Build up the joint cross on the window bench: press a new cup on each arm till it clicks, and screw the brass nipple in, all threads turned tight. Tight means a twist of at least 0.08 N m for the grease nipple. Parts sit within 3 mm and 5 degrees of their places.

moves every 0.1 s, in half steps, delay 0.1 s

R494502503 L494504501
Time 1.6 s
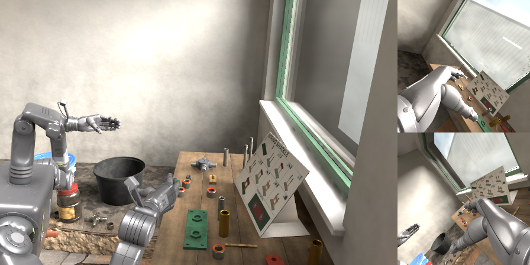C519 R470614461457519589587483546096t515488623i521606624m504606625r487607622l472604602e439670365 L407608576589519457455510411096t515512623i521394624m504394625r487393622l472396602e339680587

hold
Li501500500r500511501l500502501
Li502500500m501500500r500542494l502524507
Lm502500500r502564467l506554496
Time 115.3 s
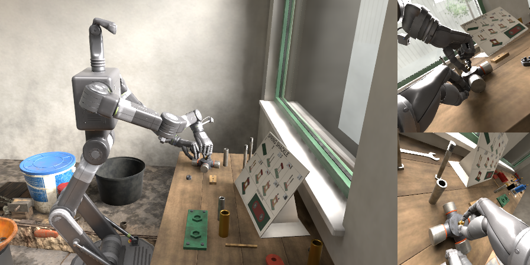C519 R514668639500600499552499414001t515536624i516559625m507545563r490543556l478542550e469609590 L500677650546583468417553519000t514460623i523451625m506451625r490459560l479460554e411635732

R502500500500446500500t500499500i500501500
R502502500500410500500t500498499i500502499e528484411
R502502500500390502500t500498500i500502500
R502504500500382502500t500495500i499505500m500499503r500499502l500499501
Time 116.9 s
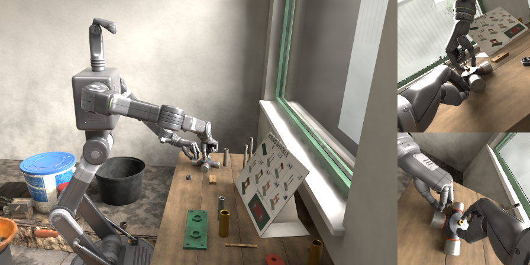C519 R515667638500600499536501593013t515527624i515566625m507543572r490540566l479539559e475591551 L500677650546583468417553519000t514460623i523451625m506451625r490459560l479460554e411635732

R502504504500424500500t500504500i500496500e485576530
R502506500500418500500t500504500i500495500e489564553
R502506502500410500500t500503500i500498500
R500506502500412502500t500503500i500500499
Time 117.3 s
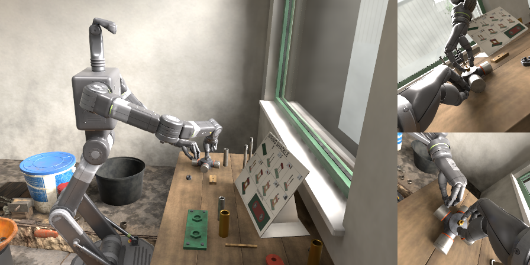C519 R515667638501600499487501599008t515531624i515563626m506544574r490540566l479539559e473604558 L500677650546583468417553519000t514460623i523451625m506451625r490459560l479460554e411635732

R500504502500442502500t500503500i500500499
Rt500504500
R502502498498496498500i500502500
R502504500t500504500
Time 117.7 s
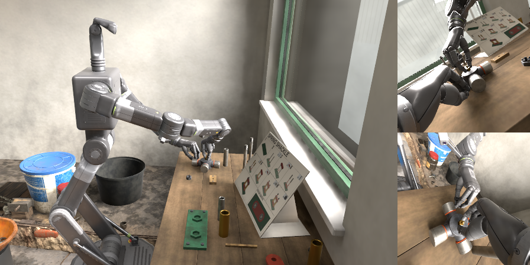C519 R515668638500600500449500586004t515535624i515563625m506544575r490540566l479539559e474605572 L500677650546583468417553519000t514460623i523451625m506451625r490459560l479460554e411635732

Rt500501500i500499500
R502504504500524500500t501507497i501491498m500499498r500500499l500500499
R502504502500562500500t501514494i502484495m500500497r500500497l500500497
R502504498500586500500t502519492i503482494m500500497e494498394
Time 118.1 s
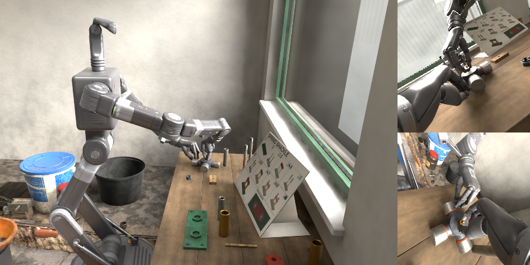C519 R515668638500600499453501588002t515537624i515563625m506544574r490540566l479539559e474605570 L500677650546583468417553519000t514460623i523451625m506451625r490459560l479460554e411635732

R500502498500590498500t502518493i503484494m500500497r500500497
R500502500500584500500i503483494m500500497r500500497l501501498
R500502502500580500500t502516494m500500497l501501498
R500502502500576500500m500500497r500500497l501501498e497482464
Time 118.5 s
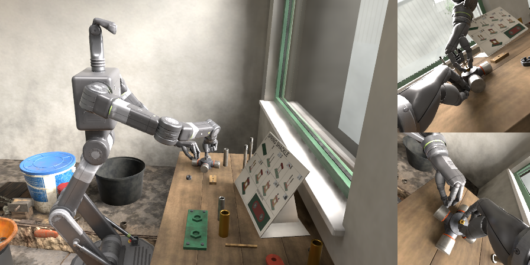C519 R515668638500600499509501600000t515539623i516562625m507544570r490540562l479540556e472604553 L500677650546583468417553519000t514460623i523451625m506451625r490459560l479460554e411635732

R500502502502572500500m500500497r500501497l500500498
R500502502502574500500
R500502504500580500500m500500497r500501497l500500498
R502502504500586498500
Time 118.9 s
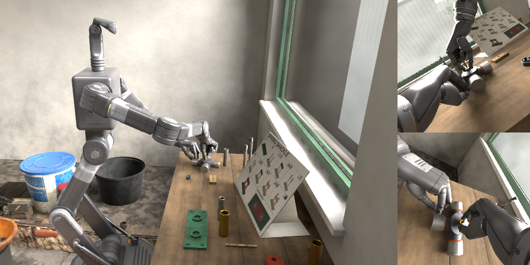C519 R514668638500600499556501583000t515538623i516562625m507544567r490540559l479540554e472603548 L500677650546583468417553519000t514460623i523451625m506451625r490459560l479460554e411635732

R502502504500594498500m500500497r500501498l500501498
R502502504500606498500e497534555
R504502504500618500500
R504502504500622498500m500501499r500501499l500501499
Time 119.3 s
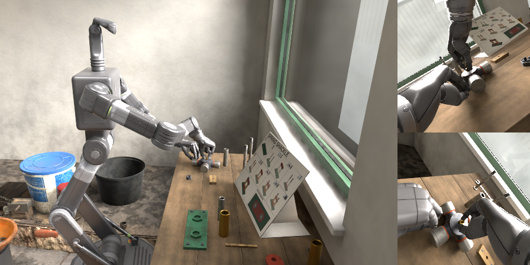C519 R514668638500600500594500534000t515538623i516562625m507544564r490541557l478541551e470610554 L500677650546583468417553519000t514460623i523451625m506451625r490459560l479460554e411635732

R504502504498622498500e494524611
R504502504498624500500t503519493i502485495r500502499
R504502504498620500500e491492619
R504502502498614500500e498462613
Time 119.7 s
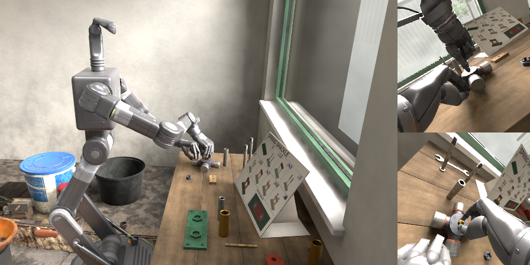C519 R514668638500600500589500454001t514537624i516560624m507545563r490542556l478542551e469616575 L500677650546583468417553519000t514460623i523451625m506451625r490459560l479460554e411635732

R504502502498588500500t502510496i502492497e504448584
R506500499498548500500t500501500i500499500r500499500
R506498499498496500500t500499500i500501500e516468495
R504498500498446500500t501499500i500501500e527470447
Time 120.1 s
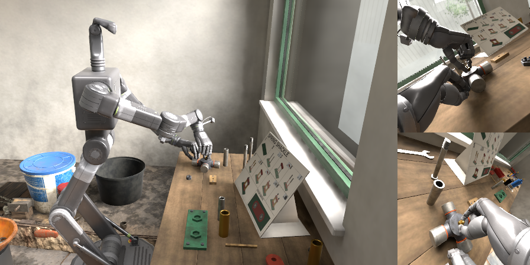C519 R514668639501600500548499412002t514536624i516561625m507545563r490543556l478542551e468610591 L500677650546583468417553519000t514460623i523451625m506451625r490459560l479460554e411635731

R504502498500410502500t501499500i500502500
R502504498500390504500t501498500i500503500
R502504498498382504500t500497500
R500504498498378502500t499498499i500500499
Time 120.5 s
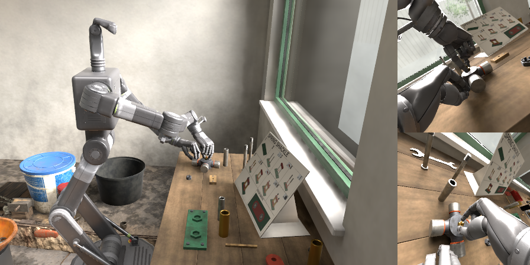C519 R515667639501600500585499447007t515532625i516563625m507545563r490542556l478542551e473606577 L500677650546583468417553519000t514460623i523451625m506451625r490459560l479460554e411635732

R500504498498376502500i500499500
R500502500500376502500t500498499m500499502r500499502l500499501e503458401
R502502502500382502500t500497500i499501501m500499506r500497503l500499503
R502502502500398502500i499502501m500499504r500498506l501498506
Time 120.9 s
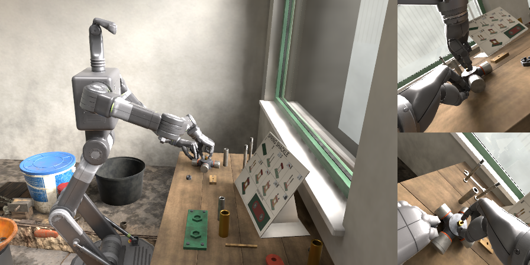C519 R514668638500600499597500526009t515530624i516563625m507545563r490542556l478542551e474600557 L500677650546583468417553519000t514460623i523451625m506451625r490459560l479460554e411635732

R502502502500410502500m500499507r500499504l501499504e503456470
R504502500502420502500i500501500r500500503
R506500501502428500500m499500505r500500502l500500502
R506502501502436500500r500500502
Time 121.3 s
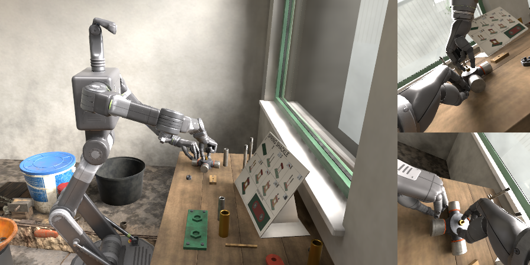C519 R514667638500600498562502579012t515528624i515566626m507543570r490540561l479540556e475593551 L500677650546583468417553519000t514460623i523451625m506451625r490459560l479460554e411635732

R506502501502440500500m500500502r500500502
R504502504500438500500t500504500i500495500m500500502r500500503l501499503
R502504504500430500500e490558519
R502504504500422500500i500495500e487570537
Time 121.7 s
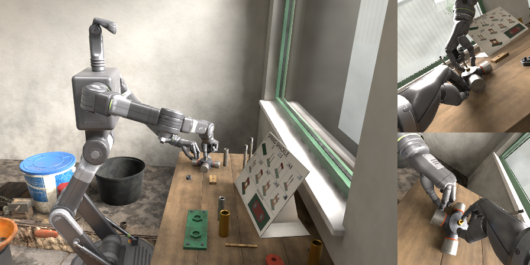C519 R515667638501600499524501597011t515528624i515565625m506543573r490540564l478540558e475594552 L500677650546583468417553519000t514460623i523451625m506451625r490459560l479460554e411635732

R502506500500418502500t500503501i500494500e491558559
R502506502500410502500t500503501i500499500
R500506502500418500500t500504500
R500504500500452500500t500506500
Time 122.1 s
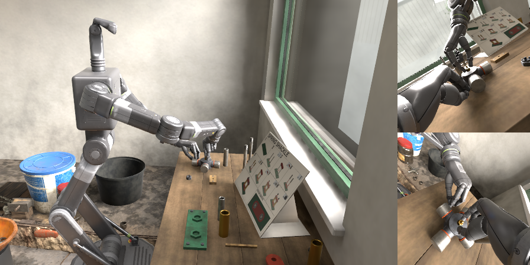C519 R515667638500600500469500595005t515533625i515563627m506543574r490540566l479539560e473605564 L500677650546583468417553519000t514460623i523451625m506451625r490459560l479460554e411635732

R502502500498486500500t500506499
R502502500498504500500t501503499i501494499
R502504500498520498500t501509497i502485496m500500498r500501499l500500498
R502504500500552498500t503516494i504478493m500500497r500500497l500500497
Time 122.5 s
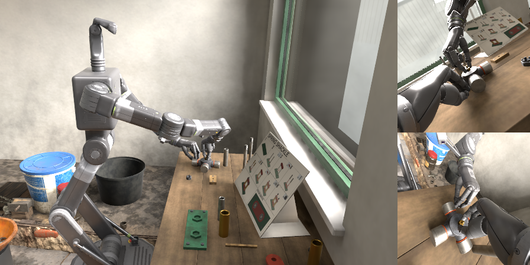C519 R515668638500600500451500587003t514536625i515563626m506543574r490540566l479539560e474605571 L500677650546583468417553519000t514460623i523451625m506451625r490459560l479460554e411635732

R502504498500578498500t503519492i504477491m500500497e495498406
R502504498500586500500m500500497r500500497l501500497
R500504498500582500500m500500497r500500497
R500502498500578500500m500500497l501501498
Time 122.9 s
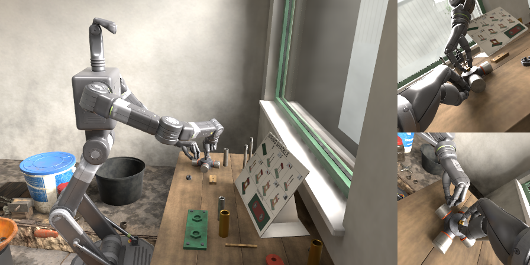C519 R515668638501600499493501600000t515537624i515561626m506544571r491540563l479539557e473605557 L500677650546583468417553519000t514460623i523451625m506451625r490459560l479460554e411635732

R500502500500576500500m500500497r499500497l500500498e504460461
R500502500502570500500
R498502500502568500500m500500497r500500497l500500498
R498502500500574500500
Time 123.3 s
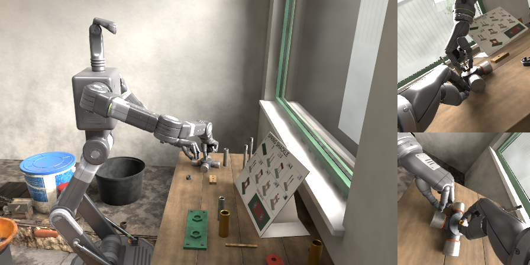C519 R515668638500600499542501591001t515537624i515561626m506544568r490540560l479539554e473600549 L500677650546583468417553519000t514460623i523451625m506451625r490459560l479460554e411635732

R498502502500582500500
R498502502500590498500t502517494m500500497r500501499l500501499e496528522
R498502502500604498500
R500502504500614498500e500532568
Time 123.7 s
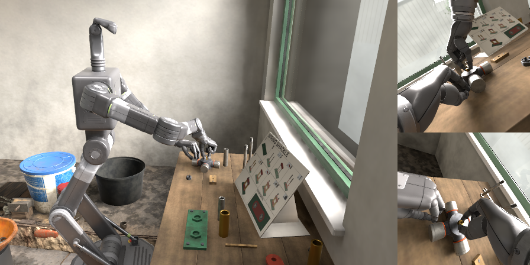C519 R515668638500600499583501556000t515537624i515561626m506544565r491540558l479540552e472604551 L500677650546583468417553519000t514460623i523451625m506451625r490459560l479460554e411635732

R501502506500620498500t502518493i504480492m500501499r499501499l500501499
R501500508500622498500
R501500508500624498500e491522615
R501500508500622498500t507519493i501483493r500502499e487510622
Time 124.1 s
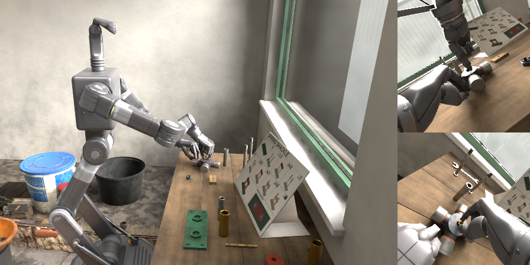C519 R514668637500600500598500481000t512537624i518558625m507545563r490541557l478541551e471611566 L500677650546583468417553519000t514460623i523451625m506451625r490459560l479460554e411635732

R501500508498614498500e491484615
R503500508498602500500t509515495i501486494e494462603
R503498506500564498500t503506498i501495498r500499500e502464566
R505498506500522498500t499500500i502500500
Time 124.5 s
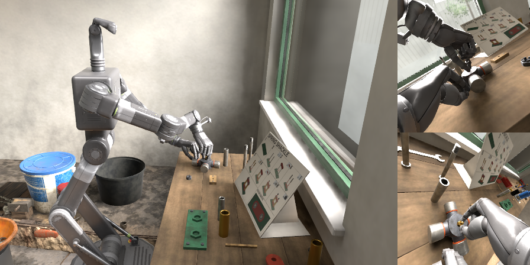C519 R514668638500600499557500418000t510537623i516557625m507545563r490543556l478541551e469610588 L500677650546583468417553519000t514460623i523451625m506451625r490459560l479460554e411635732

R506498503500468500500t500499500i501500500
R506498503500428500500t500498500i501501500
R504500502500398500500t501498500i500501500e529476401
R502502502500384500500t502495500i500504500m500500501r500499501l500500501
